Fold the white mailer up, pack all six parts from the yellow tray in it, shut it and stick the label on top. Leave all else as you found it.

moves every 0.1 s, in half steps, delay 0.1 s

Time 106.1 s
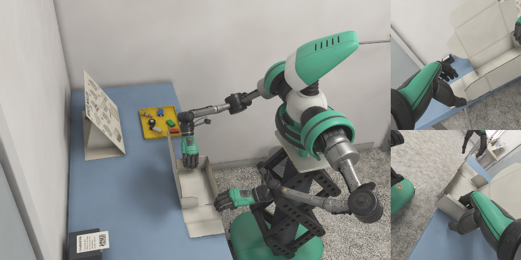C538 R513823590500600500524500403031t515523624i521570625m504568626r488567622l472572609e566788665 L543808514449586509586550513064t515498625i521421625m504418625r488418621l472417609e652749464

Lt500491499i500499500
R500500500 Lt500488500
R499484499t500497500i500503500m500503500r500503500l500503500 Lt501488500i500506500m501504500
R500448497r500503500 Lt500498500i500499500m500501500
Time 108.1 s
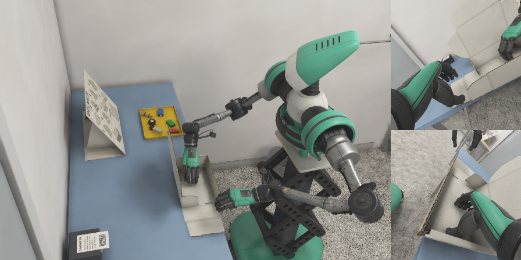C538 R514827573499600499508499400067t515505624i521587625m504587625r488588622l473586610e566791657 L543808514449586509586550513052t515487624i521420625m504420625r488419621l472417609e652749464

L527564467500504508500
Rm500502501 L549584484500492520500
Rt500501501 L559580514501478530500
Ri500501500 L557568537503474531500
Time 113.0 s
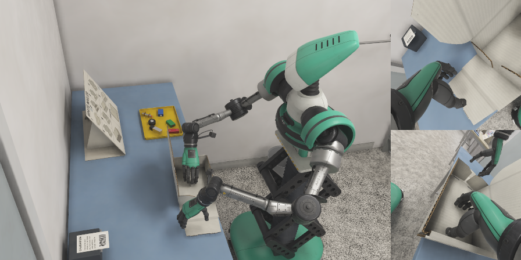C538 R514827573499600499508500400067t515506624i521587625m504589625r488588622l473587610e566791656 L513819503523597502597477498073t514497624i521409626m504409625r488409622l473407608e607771479

R510514504501498499500 L525524500499496501500
R511514506501494499500 L538508501499492501500
R513514507501492499500m501497500 L540504503500492500500
R513514507501492499500 L537504506500492500500i500502500
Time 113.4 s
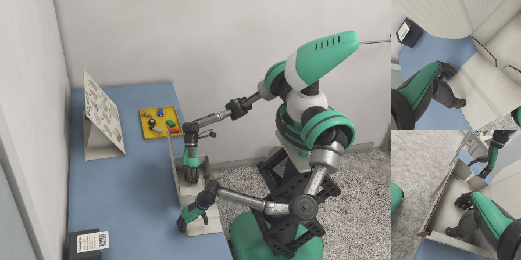C538 R515827573499600499510499401066t515507624i521587625m504589625r488588622l473587610e566791657 L515824502524597501597476502074t514497624i521408625m504409625r488409622l473407608e609773479

R513514507503492497500 L534504506499492499500
R510516504501494496500m500496500 L531490497500508503500i500503500
R507520504t503503501 L528466486501536510500
Rt502502501 L520458480501544513500
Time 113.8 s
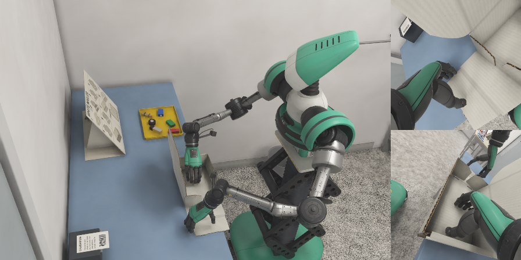C538 R516827574499600499516499401066t516507624i521587625m504588625r488588622l473587610e566790657 L522823503522597501597477503074t514497624i521408625m504409625r488409622l473407608e616772476

R504522504501500499500 L508476489501526507500
Ri500501500 L500494497i500499500
hold
Rm500498501
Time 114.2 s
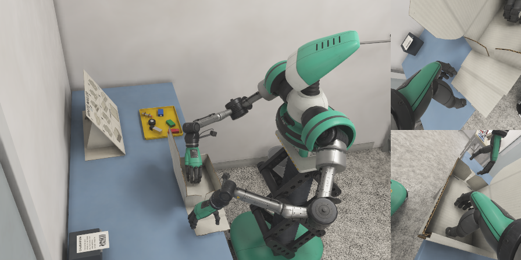C538 R517827574499600500516500401066t515506625i521587625m504587625r488588622l473587610e566790657 L525818500516599498597483484073t514497624i521410625m504409625r488409622l473407608e621769472

Rt503502500
Rm500498501 L501502501500506500500
Ri501501500 L525504511504538504500
Rm500499501 L552508521507572510500
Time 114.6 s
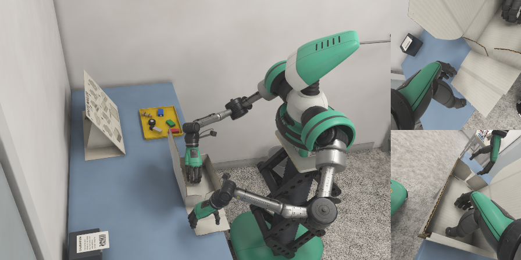C538 R517827574499600500516500401066t515506625i521587625m504587625r488588622l473587610e566790657 L526818501516599497597484480073t514497624i521409625m504409625r488409622l473407608e621769472

L571510522509588514500
Rt502502500 L574510520513588516500
L566508510527574524500
L557504500542554531500
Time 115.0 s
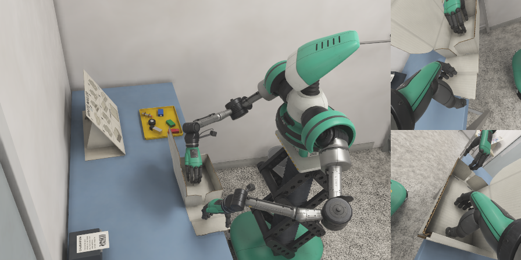C538 R517827574499600499516500401066t515506624i522588625m504587625r488588622l473587610e566790657 L540820506504600498569496427073t514497624i521409625m504409625r488409622l473407608e632764468

Rm500500501 L544504487557530537500e562480491
Ri499500500 L532504479567516541500
L527508470574510542500e538556524
L528512469578508544500e524614555
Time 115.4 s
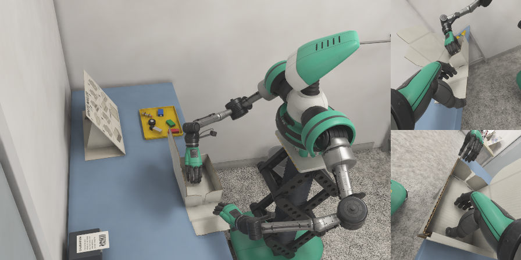C538 R517827574499600499516499401066t515506624i521588625m504587625r488588622l473587610e566791657 L548820505479590539546544423073t514497624i521409625m504409625r488409622l473407608e644761466

L523518474571502542500e513634578
L513522490558492535500e502620586
Rt502501500i500499500 L490524516537478523500e509594582
Rm500501501 L469522537520464511500e526574579
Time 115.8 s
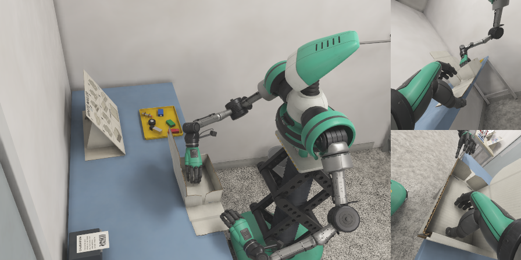C538 R517827574499600499516499401066t515506624i521588625m504587625r488588622l473587610e566791657 L551821502457555572528584453073t514497624i521409625m504409625r488409622l473407608e647784480

L469488537507470504500e535552564
L480440523501484501500e534520531
Rt502501501 L487414521
Ri501499500 L486412534t501500500
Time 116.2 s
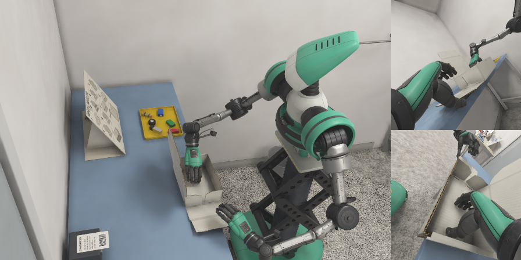C538 R517827574499600499516499401066t515506624i521588625m504587625r488588622l473588610e566791657 L545815508443550566532587462073t515497624i521409625m504409625r488409622l473407608e653795492

L483416548
Rm500502501 L482422558e508488489
L480428565t501498500e501490487
L479436572t501497500e496494490
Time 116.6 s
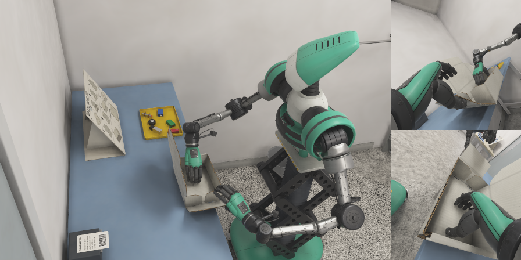C538 R517827574499600499516500401066t515506625i522587625m504587625r488588622l473588610e566791657 L542798518444550565532586462075t515499624i521409625m504409625r488409622l473407608e656792490

L479446578e486498494
L476454581500502500500t501497501
Ri499500500m500502501 L476470578499512499500t501497501
L475486574497522497500
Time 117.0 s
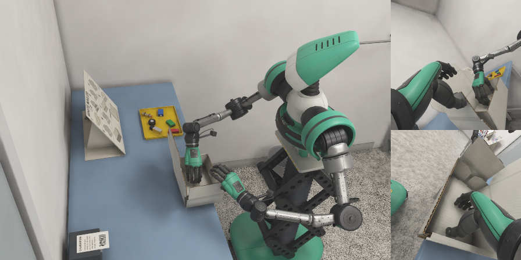C538 R517827574499600500516500401066t515506625i522587625m504587625r488588622l473588610e566791657 L538787534445551566532586461074t515498624i521409625m504409625r488409622l473407608e653791487

Rt503501500m500503501 L475506571491522492500
Ri500500501 L475522568486512489500e446488483
L478538562482504487500
L482550555480500489500
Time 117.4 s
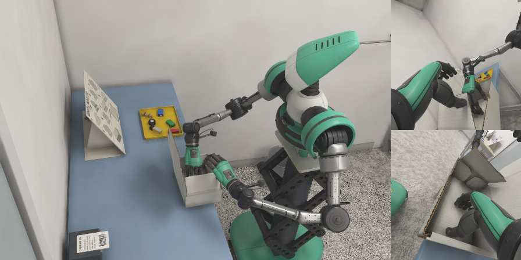C538 R517827574499600499516499401066t515506624i521587626m504587625r488588622l473588610e566791657 L534790549457559568532581451074t515498625i521409625m504409625r488409622l473407608e641790484

L492520514487496493500t501497500
R503522503t503500501 L503474460499494499500
Rm500502501 L513462417504494501500
Rt502499501 L518484397t499502499e544478482
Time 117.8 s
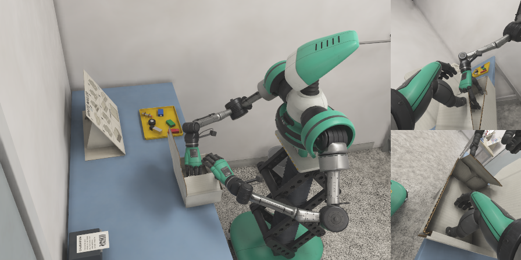C538 R517827574499600499516499401066t515507625i521588626m504588626r488588622l473588610e566791657 L533790548458565563536576446070t516494625i521409625m504409625r488409622l473407608e639787481

R503522503t502499500i500503499 L521506388500498500500e544478484
Rt501503500i500501500m500500499 L522514387497498497500t499502499e541478487
Rt501509500i500499500m500498500 L527524388493496496500t500502500e541476487
Rt501514499i500495500m500497499 L532534391490494493500e540472486
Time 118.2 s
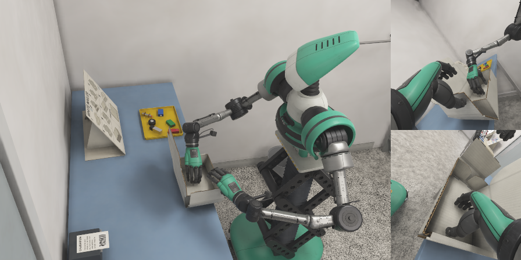C538 R517827574499600500516500401067t515507625i521589626m504587625r488588622l473588610e566791657 L539791525457566562538575446072t515496624i521409625m504409625r488409622l473407608e648782478

Rt501512500m500497500 L535542394487492490500e538470487
Rt501510500i500495500 L535542394487492490500e531472489
Rt501507500i500495500m500500501 L524554408484498487500
Rt501504500i500496500m500501500 L507568428479506484500
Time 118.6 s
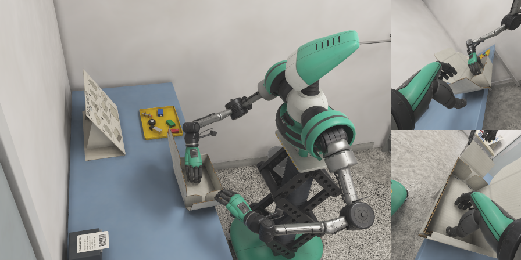C538 R517827574499600500516500401064t514508624i521589625m504585625r488588622l473588610e566790657 L546800504458573553546568443073t515497624i521409625m504409625r488409622l473407608e656777476

Rt501503500i500497500 L496554456482506487500
Rt501502500m500502500 L496526482
Ri500498500
Rt500502500i500499500
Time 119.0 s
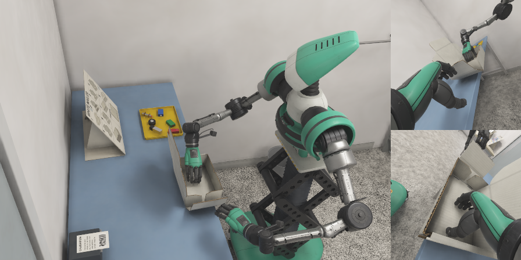C538 R517827574499600500516500401065t515507624i521589625m504585625r488588622l473588610e566791657 L547809496465581547548559435073t515497624i521409625m504409625r488409622l473407608e653775474

hold
Rt501501501m500502501
L490500507501502499500
L468498533501504499500
Rt501501500 L451494558500508500500
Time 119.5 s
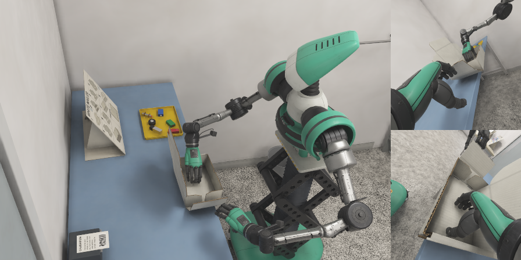C538 R517827574499600500516500401065t514507624i521588625m504585625r488588622l473588610e566791657 L547809496465581548548559435073t515497624i521409625m504409625r488409622l473407608e652775474

L452480574500510500500e455508500
L463468576500512500500
L472466579500514500500
L472476582500514500500
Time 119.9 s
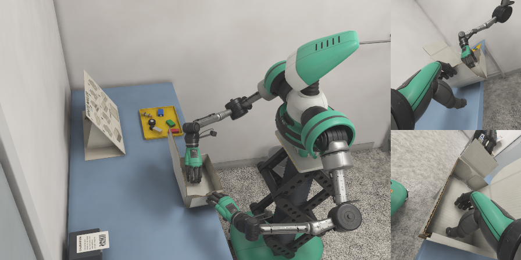C538 R517827574499600500516500401065t515506624i521588625m504585625r488588622l473588609e566791657 L538805510469581550544559432073t515497624i521409625m504409625r488409622l473407608e643777474

L469488582500516500500
L468502584500520500500t500499500i500501500m500502500r500501500l500502501
L468522581501522501500t500498500
L468536569496522499500t500495500i500504500m500504500r500503500l500503501
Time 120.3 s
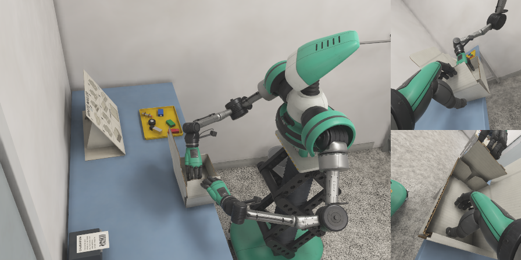C538 R517827574499600500516500401065t514506624i521588625m504585625r488588622l473588609e566791657 L532802527475581553535559427073t515497624i521410625m504409625r488409622l473407608e632781477

L466540545475520492500t500494500i500505500m500505500r500504500l500505501
L468536524458516486500t500494500i500505500m500505500r500505500l500505501
L477528511453508487500t500496500i500504500m499505500r500505500l500504500e443466494
L490524507456502487500t500492500i500504500m499502500r500507500l500505500
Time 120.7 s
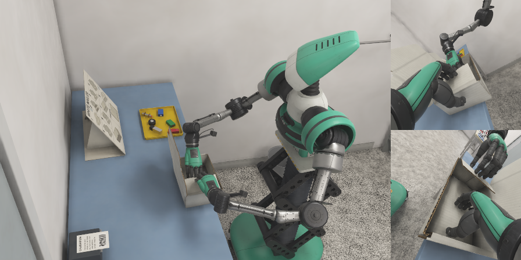C538 R517827574499600500516500401065t514506624i521588625m504585625r488588622l473588609e566791657 L526810537487589543526545415062t515491624i521415625m505414625r488413622l473413609e617783482

L496522504458500489500t501478498i500511500m499506500r500505500
L496524504460498489500t501474496i500514499m500508499r500505500l500504500
L496526504463500489500t502474494i500516498m500510499r500504500l500503500
L497528503467500490500t501485496i500511498m500506499
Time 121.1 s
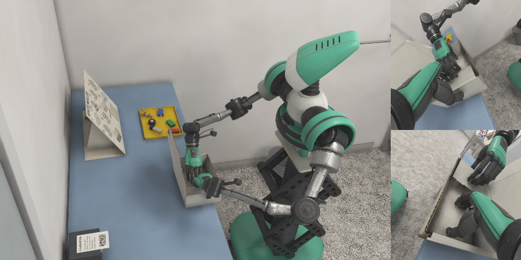C538 R517827574499600500516500401065t514506624i521588625m504585625r488588622l473588609e566791657 L526815537496599515528515405041t516477623i521422625m504419625r488420622l473418609e610777481

L497530503476500493500t501481495i500514497m500508499r500507500l500506500
L497530503486500494500t501481495i500513497m500507499r500508500l500508500
L499530501492500497500t501480494i500510498m500507499r500508500l500508500
L500530500492502497500t502479493i500507499m500506499r500506500l500506500
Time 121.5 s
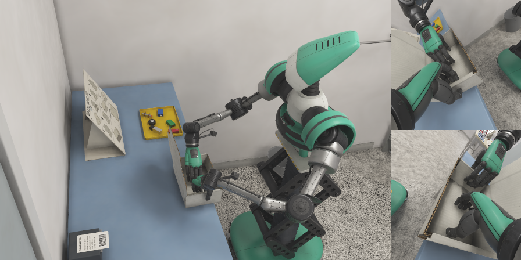C538 R517827574499600500516500401065t514506624i521588625m504585625r488588622l473588609e566791657 L526819536501600496529496404023t516469622i521435623m504429623r488427622l473425609e605776483

L501528499487506496500t502478492i500507499m500505499r500505500l500505500
L501526496490508496500t502478492i499509499m500504500
L503522492513506501500t502477492i499512498m500505500
L504518487538502507500t503476491i499513497r500505498l500502500
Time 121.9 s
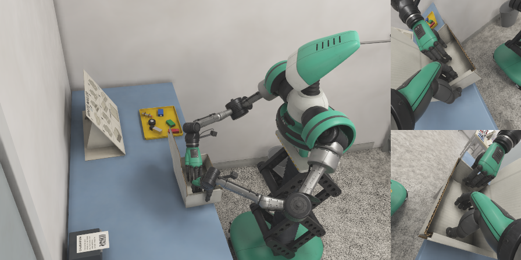C538 R517827574499600500516500401065t514507624i521588625m503585625r488588622l473588609e566791657 L526821535502599489526489404017t516466621i521435623m504434623r488433622l473432609e604775484

L504514484551500511500t503474490i500515496m500507499r500505498l500503500
L503510486554500511500t503474489i500517495m501508498l500503500
L501506490551500511500t503476489i500518494m501509497r500504499l500503500
L500500497541500510500t503479490i499517494m500507498l500504500
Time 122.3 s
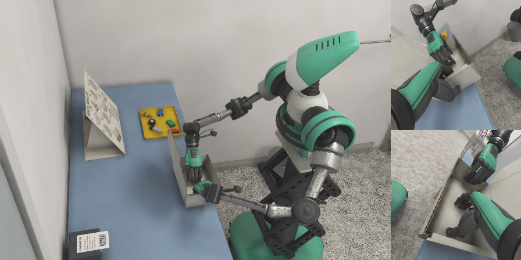C538 R517827574499600500516500401065t514506624i521587625m504585625r488588622l473588609e566791657 L527821533495598519525520405004t516457620i521439624m504438624r487437621l473435609e612779482

L499500501508500503500t503478489i499518493m500508497r501503499l500504499
L497500506480498494500t504476488r501503499l501505499
L496502507466498492500t504475487i500518492l501505499
L496506510462498490500i500519492
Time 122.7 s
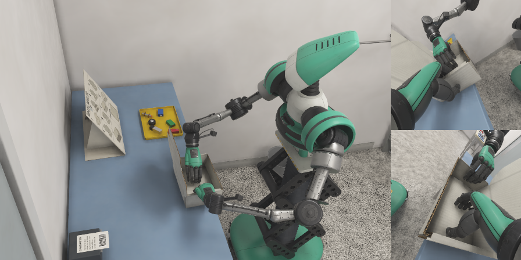C538 R517827574499600500516500401065t514506624i521588625m504585625r488588622l473588609e566791657 L527821533493596527524528407003t516457620i520440624m504439624r488438621l472435609e614781482

L496510513455500489500
L496514513449500486500
L496518513448500485500e448476516
L496520510453500487500
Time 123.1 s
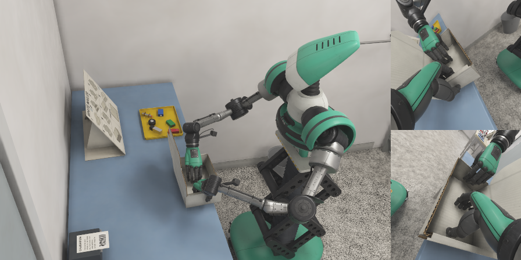C538 R517827574499600500516500401065t514506624i521588625m504585625r488588622l473588609e566791657 L526821533501600496525495403004t516458621i520440624m504440623r488439620l473439609e606776483

L497520506472500492500t504472484i500516493m500504499r500502500
L500518500494500497500m500505499l500501500
L500512494523500503500
L503508492538500507500
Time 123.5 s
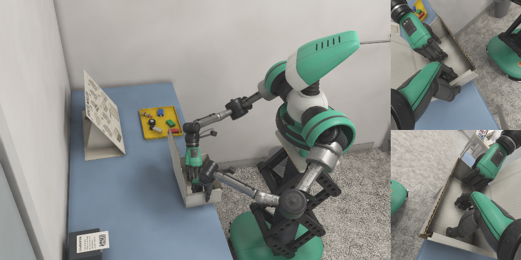C538 R517827574499600500516500401065t514507624i521588625m504585625r488588622l473588609e566791657 L526821534506597475525475407004t516461622i521442623m504441622r488441620l473439609e600773485

L501506493528500506500
Lt504472485r500503499
Li498517493m501507497
hold
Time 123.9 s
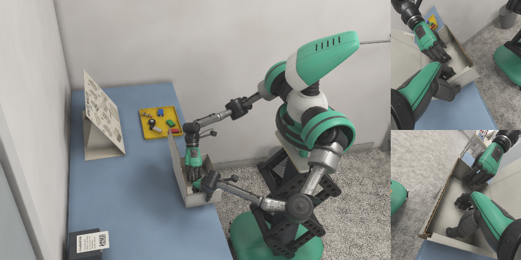C538 R517827574499600500516500401065t514506624i521588625m504585625r488588622l473588609e566791657 L526821533502600492525492404004t516459621i522441623m504440623r488440620l473440609e605775482

R499506501
R492462497
R486414492t501500500
R482382487t500499500
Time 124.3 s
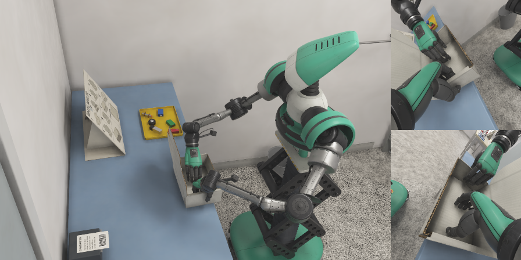C538 R516825574500600500516500401065t515507624i521588625m504587625r488588622l473588609e565790657 L526821534502600492525492404004t516460621i520441623m505441623r488440620l473440609e605775482

R483390503500510500500t500501500i500498500r500498500l500499500
R486424548500540500500t500506500i500496500m500498499
R489460593499568499500t500503500i500496500m500497500r500497500 L493508499
R490478615499582499500t500507500i500496500r500496500l499500499 L473508499
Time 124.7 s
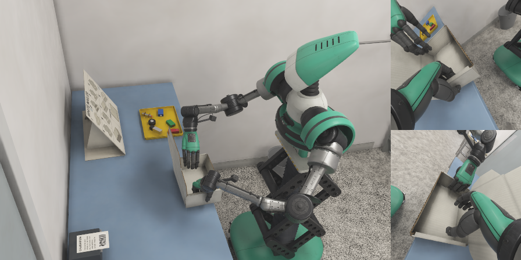C538 R513803576499600500504500400063t515509624i521586625m504587625r488587622l473585610e560785658 L526821533502600493525492403004t516459621i520441623m505440623r488440620l473440609e605775482

R489480616500584500500t500499500i500499500m500499500r500499500l499500499 L455508497500502500500t503473486
R488480615500584500500t499500500i500499500r500496500l499502498 L445508496
R492482616501582499500t500510499i500493500m500496500l499501498 L442508493500504500500
R506488624500570497500t500501500i500498500m500497500l499505498 L442508493
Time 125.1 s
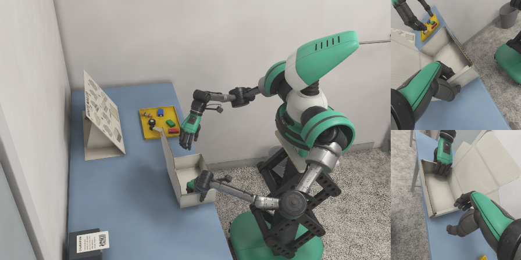C538 R511799600499600499447499415057t515512624i521583625m504584625r488584622l473582611e572786678 L519821533502600493524492403004t516459621i519441623m505441623r488441620l473440609e599774486

R520496633501560499500t501506500i500496500l500500499e585482579 L449508494500502500500
R527500637501554499500t500496500i500502500m500499500l500499500e596482573 L470508496
R527502637501554499500t500497500e599484559 L490508499
R529502636501554499500e599496539 Lt503472485i500520492m500509496
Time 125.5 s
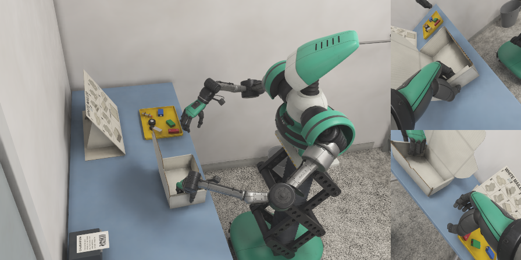C538 R513796627499600499415499448048t515517624i521579625m504581625r488581622l473584609e589782695 L509821532502600492522492403004t516459621i519441624m505441623r488441620l473440609e591772493

R529502636501552499500e596510517
R529504639503552497500e589518498
R527504640503554497500
R527502640503554497500 Li504521491
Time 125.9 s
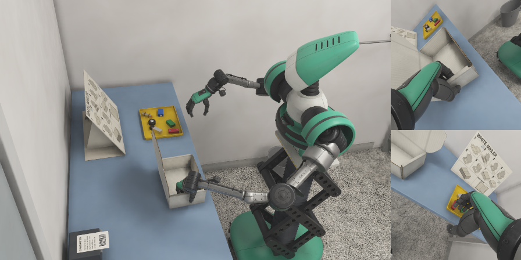C538 R519796655499600499401499483052t515513624i521580625m504581625r488581622l473583609e609784699 L509821532502600492522492403003t515459621i516441624m504441623r488441620l473440609e591772493

R526504624503548497500
R516504575501528499500
R504504527501510499500
hold
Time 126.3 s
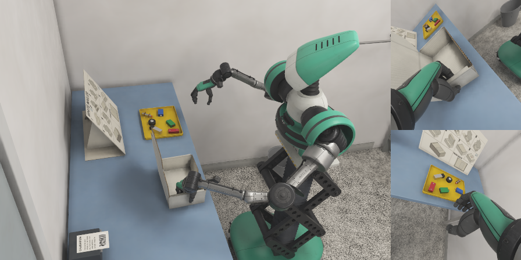C538 R524796679498600499401499515052t515513624i521580625m504581625r488581622l473583609e620788696 L509821532502600492522492403003t515460621i516442624m504441623r488441620l473440609e591772493

hold
B501500500
B506499500
B513497500
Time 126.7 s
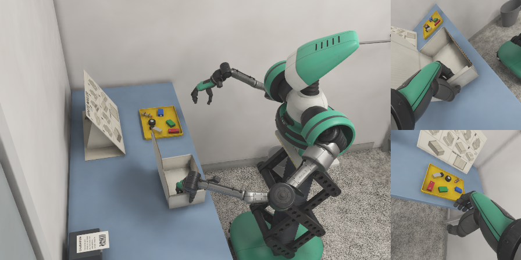C538 R524797679499600500401499515052t515513624i521580625m504581625r488581622l473583609e620787696 L509821532502600492522492403003t515460621i517441624m504441623r488441620l473440609e591772493

B522495500
B529493500
B535491499
B539491499
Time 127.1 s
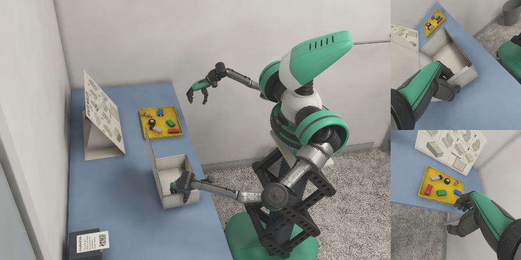C538 R516796679499600500401499515052t515513624i521580625m504581625r488581622l473583609e612787696 L501821532502600492522492403003t515460621i517442624m504441623r488441620l473440609e582772493

B541491499
Lt503472486i503522490r500501500 B540491500
B538491500
B535492500
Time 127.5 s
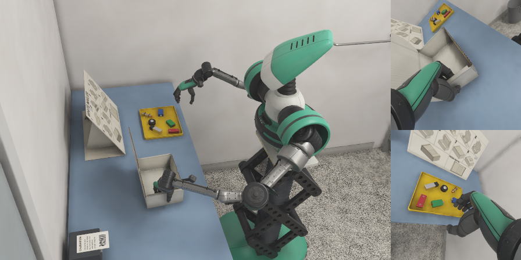C538 R499797679499600500401499515052t515513624i521580625m504581625r488581622l473583609e595787696 L483821532502600492522492403003t516460621i518442624m504441623r488442620l473440609e565772493

Lt502471485i499518492r500502500 B529493499
Li498516493 B521495499
B513497500
R504498499500500500500 Li500518492r500503499
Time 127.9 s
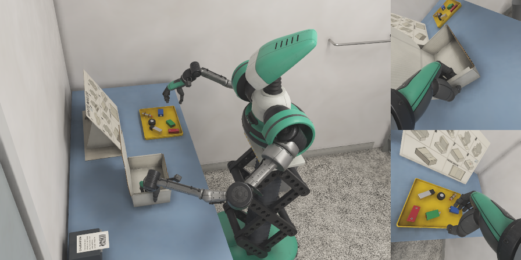C538 R486797680500600500401500515052t515513624i521580625m504581625r488581622l473583609e583787696 L470821533502600492522492403004t516461622i520442624m505442623r488441621l473440609e553772493

hold
R501498499
Li496516493m500509496
Li496515494
